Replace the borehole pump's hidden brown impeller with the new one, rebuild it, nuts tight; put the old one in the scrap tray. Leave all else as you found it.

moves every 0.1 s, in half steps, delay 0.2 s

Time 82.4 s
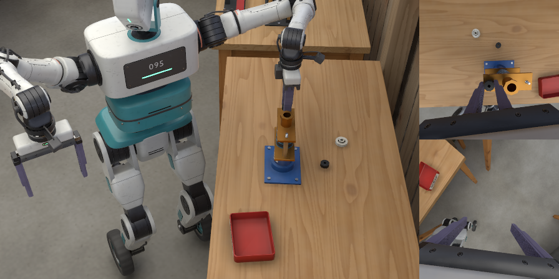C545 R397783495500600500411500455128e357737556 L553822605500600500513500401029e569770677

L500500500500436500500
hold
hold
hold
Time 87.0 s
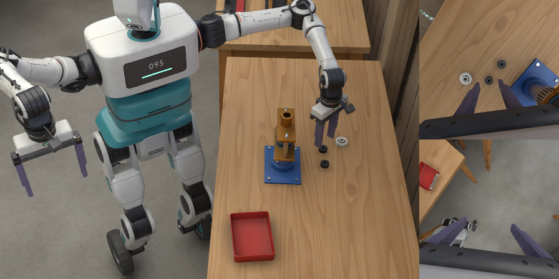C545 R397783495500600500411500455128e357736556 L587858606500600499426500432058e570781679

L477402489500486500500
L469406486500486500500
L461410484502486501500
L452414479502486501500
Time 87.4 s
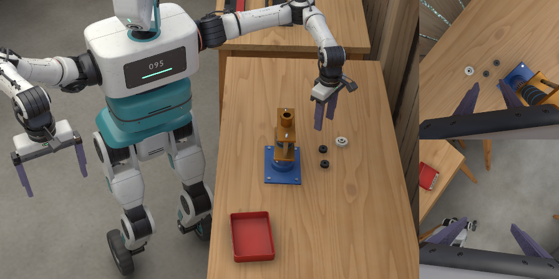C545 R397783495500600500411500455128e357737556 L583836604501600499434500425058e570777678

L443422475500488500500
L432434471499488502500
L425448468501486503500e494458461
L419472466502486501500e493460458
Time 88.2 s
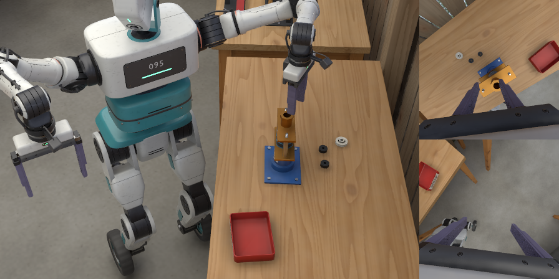C545 R396783495500600500411500455128e357736556 L556810593501600500451501413058e569763664

L496538499
L500522500
hold
hold
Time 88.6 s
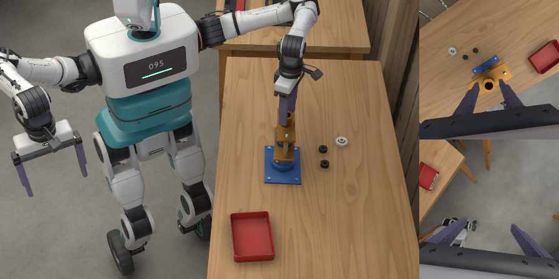C545 R397783495500600500411500455128e357736556 L551819591501600500454500411058e569765662

L500500500500500500460
L500500500500500500460
L500500500500500500460
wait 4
L500500500500500500460
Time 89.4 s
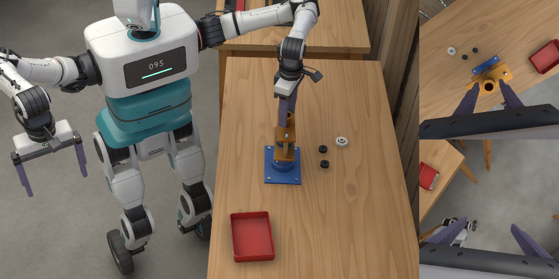C545 R397783495500600500411500455128e357736556 L551820591500600500454500411056e569765663

L500500500500500500490
L500500500500500500490
L500500500500500500490
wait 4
L500476500
L500452500
L501428498
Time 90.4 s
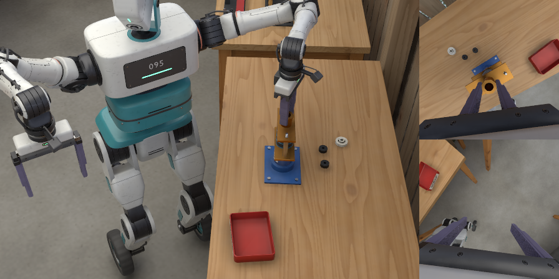C545 R397783495500600500411500455128e357736556 L551820591500600500454500411039e569765663

L504418500
L527438498
L552470495e497492501
L580494493e499500502
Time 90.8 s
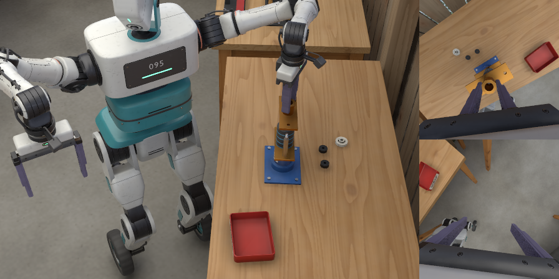C545 R397783495500600500411500455128e357736556 L552805591500600500454500411039e568761661

L599502490e501506496
L608504489e502508490
L610506490e501504481
L608508489e498498473
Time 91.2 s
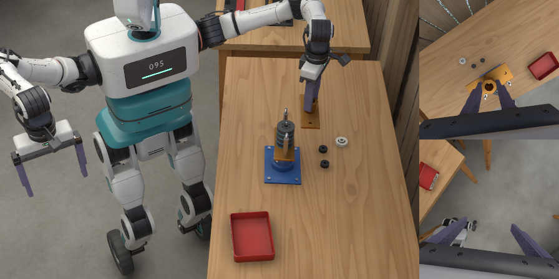C545 R397783495500600500411500455128e357737556 L571805589500600500454500411039e568761660

L608510489
L604516488
L596528491
L569552493
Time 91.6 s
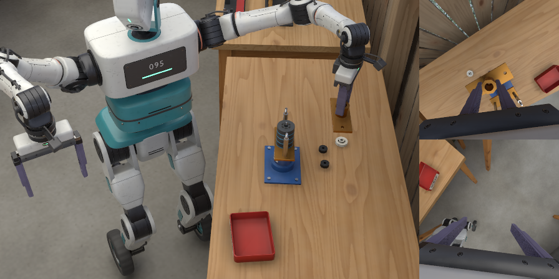C545 R397783495500600500411500455128e357737556 L595808587499600500454500411039e568761654

L543576495
L520592497
L505602498
L498604499
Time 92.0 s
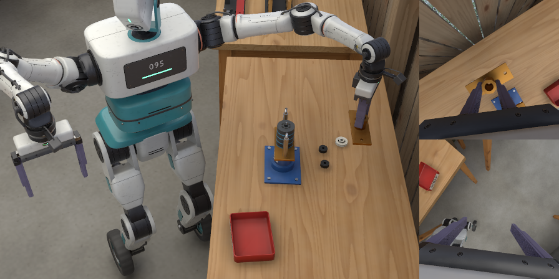C545 R397783495500600500411500455128e357737556 L609822585500600500454500411039e568766648

L498604499
L498602499
L499600502e504532495
L499582502e502522490
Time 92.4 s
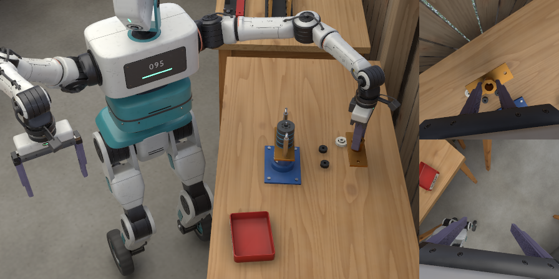C545 R397783495500600500411500455128e357737556 L609846585500600500454500411039e570775650

L498562499
L498538499
L499524502500500500519
L499510502
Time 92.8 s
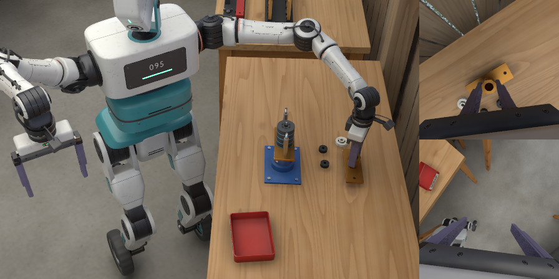C545 R397783495500600500411500455128e357737556 L609864585500600500454500411039e571781649

hold
hold
hold
hold
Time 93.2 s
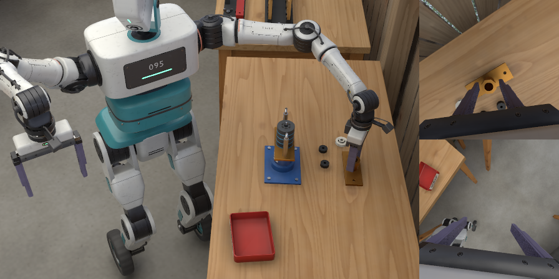C545 R397783495500600500411500455128e357737556 L609866585500600500454500411058e571783648

L500480500
L498460499500500500514
L485444500500504500500
L471436503500510500500
L452430507500514500500
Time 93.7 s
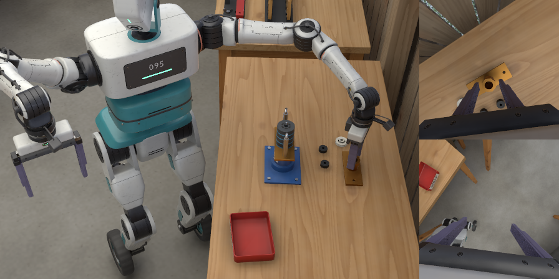C545 R397783495500600500411500455128e357737556 L609862585500600500454500411058e571781649

L435428506502514501500
L424432506502514501500
L420436507502516501500
L417440508501516503500
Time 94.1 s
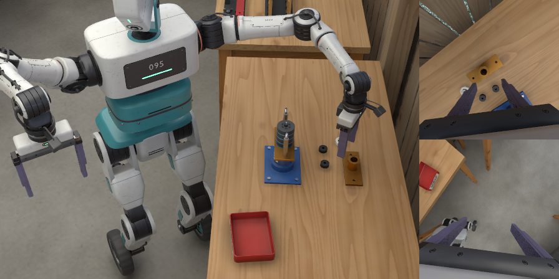C545 R397783495500600500411500455128e357737556 L599847586501600500446500416072e571776656

L415442509501516503500
L415444509501516503500
L413446508501516503500e496478509
L408452509501516503500e496476505
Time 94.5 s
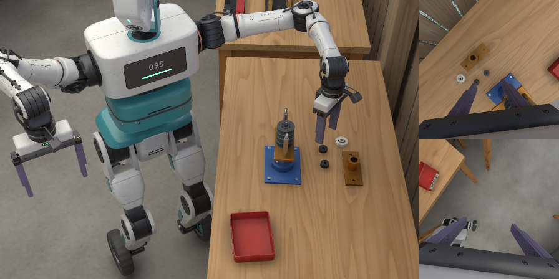C545 R397783495500600500411500455128e357737556 L581833588501600500436500423072e571772662

L408458509501516503500
L417474508501514503500
L431492505502510501500
L458520503502506501500
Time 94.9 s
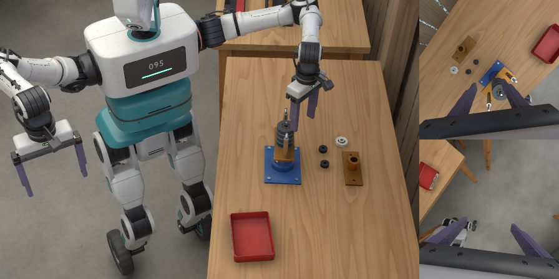C545 R397783495500600500411500455128e357736556 L561823590501600500427500431072e570768664

L482542502499504502500
L497546501
L502536501
L500520500
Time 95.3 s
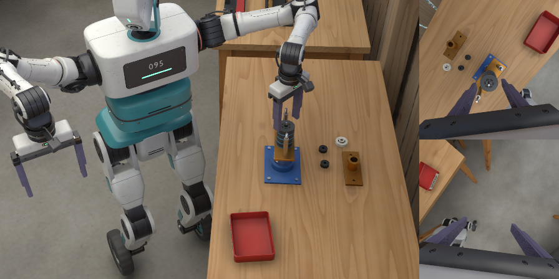C545 R396783495500600500411500455128e357737556 L551826591501600500424501436072e570768663

hold
hold
L500500500500500500460
L500500500500500500460
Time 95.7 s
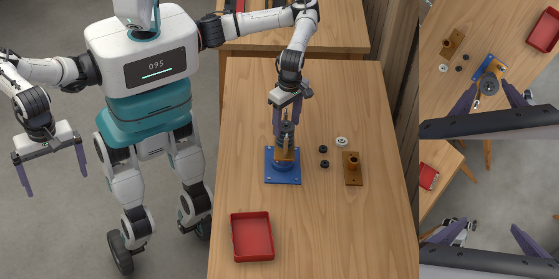C545 R397783495500600500411500455128e357736556 L551831591500600500423500436072e571770663

L500500500500500500460
hold
L500500500500500500460
L500500500500500500490
L500500500500500500490
L500500500500500500490
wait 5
L500478500
L501452498
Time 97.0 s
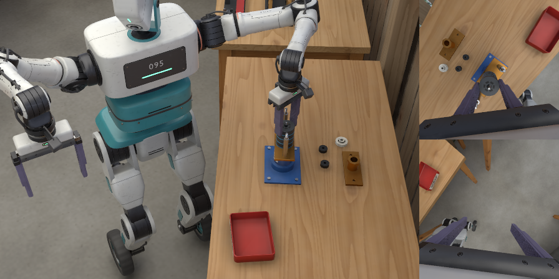C545 R397783495500600500411500455128e357736556 L551831591500600500423500436055e571770663

L503424497e493470491
L511414494e491464486
L531438482
L550476471
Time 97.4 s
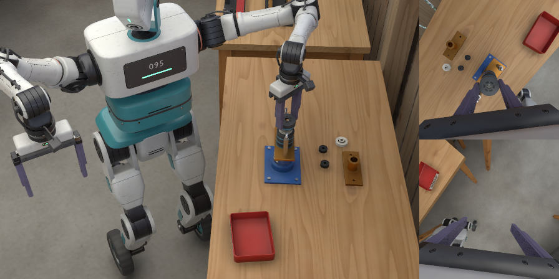C545 R397783495500600500411500455128e357736556 L552821591500600500423500436055e570767663

L569520463
L575552459
L572572460
L564584463
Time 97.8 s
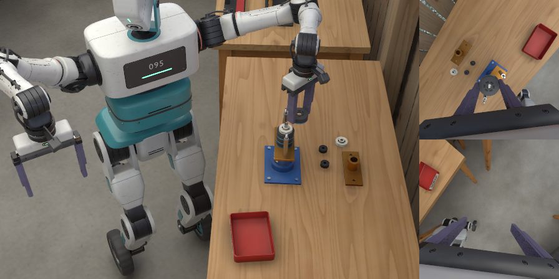C545 R397783495500600500411500455128e357736556 L562815585500600500423500436055e569764658

L558592467
L550596471e502528473
L545600475e500524472
L536604480
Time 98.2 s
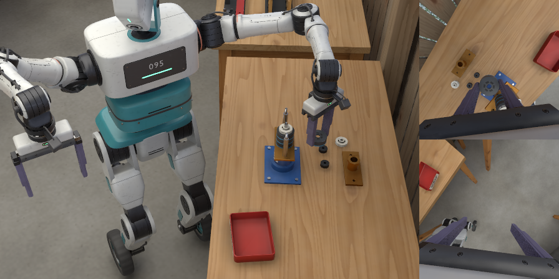C545 R397783495500600500411500455128e357736556 L576832577500600500423500436055e570770651

L527608485
L520606488
L509590493
L503572499
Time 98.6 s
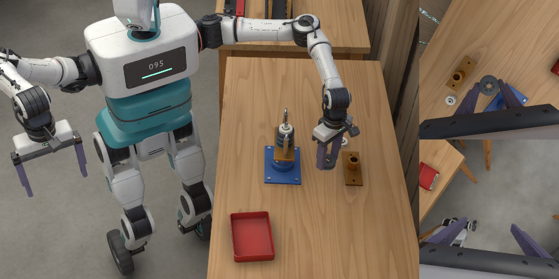C545 R397783495500600500411500455128e357737556 L584855572500600500424500436055e570777645

L500548500
L500528500500500500517
hold
hold
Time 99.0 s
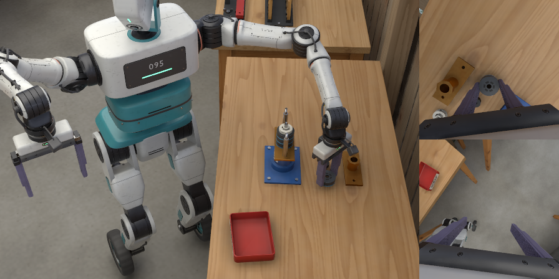C545 R397783495500600500411500455128e357737556 L585871571500600500424500436055e569784642

L500502500
hold
hold
hold
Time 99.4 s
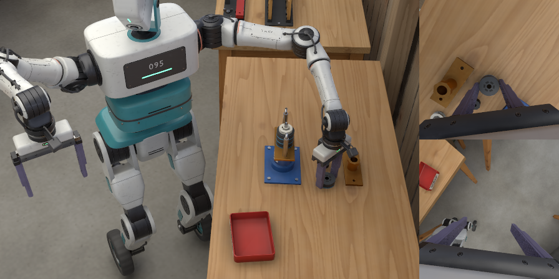C545 R397783495500600500411500455128e357737556 L585872571500600500424500436069e569784642

hold
L500476500500500500486
L499452502
L494424504
L489404506
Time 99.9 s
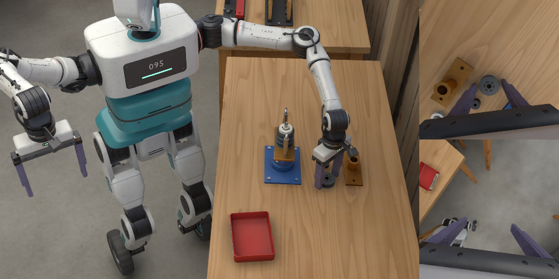C545 R397783495500600500411500455128e357737556 L585870571500600500423500436072e569784642

L478396511
L470400516e499456523
L461404523
L452408528
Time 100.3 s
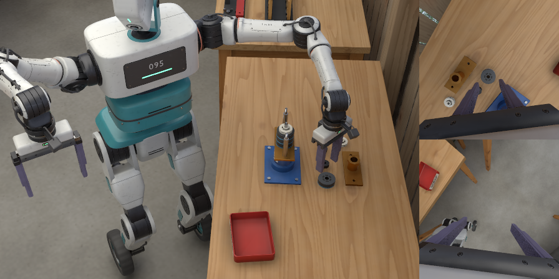C545 R397783495500600500411500455128e357737556 L583851573500600499423500436058e570777647

L444414532
L437420535
L429428538
L425442543
